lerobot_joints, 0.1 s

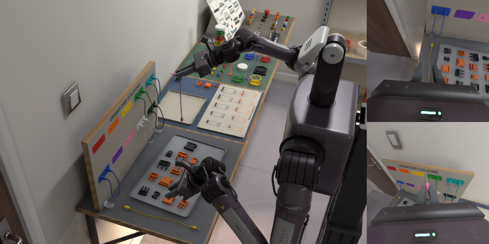R joints 44 69 -22 123 -55 -20 100, 579 -213 396, 83 36 -43, 40 -92 0, 9. L joints -5 27 -13 134 -36 -81 68, 468 171 166, 68 4 -73, 6 -100 0, 24. Torso joints 767. Base. Camera 78 1091 1276, 27 -73 -63, -94 -35 0
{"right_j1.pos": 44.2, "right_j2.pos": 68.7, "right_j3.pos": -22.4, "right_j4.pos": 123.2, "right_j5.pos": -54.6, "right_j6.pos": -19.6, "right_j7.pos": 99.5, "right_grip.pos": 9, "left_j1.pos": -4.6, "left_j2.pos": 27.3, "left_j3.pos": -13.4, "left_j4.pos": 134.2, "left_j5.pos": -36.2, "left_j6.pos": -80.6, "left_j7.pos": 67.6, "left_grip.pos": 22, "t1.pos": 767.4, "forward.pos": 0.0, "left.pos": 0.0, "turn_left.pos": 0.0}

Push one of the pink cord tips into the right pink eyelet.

{"right_j1.pos": 44.3, "right_j2.pos": 68.7, "right_j3.pos": -22.4, "right_j4.pos": 123.3, "right_j5.pos": -54.6, "right_j6.pos": -19.6, "right_j7.pos": 99.6, "right_grip.pos": 0, "left_j1.pos": -4.7, "left_j2.pos": 27.3, "left_j3.pos": -13.3, "left_j4.pos": 134.2, "left_j5.pos": -36.2, "left_j6.pos": -80.6, "left_j7.pos": 67.6, "left_grip.pos": 22, "t1.pos": 767.4, "forward.pos": 0.1, "left.pos": -0.4, "turn_left.pos": 0.0}
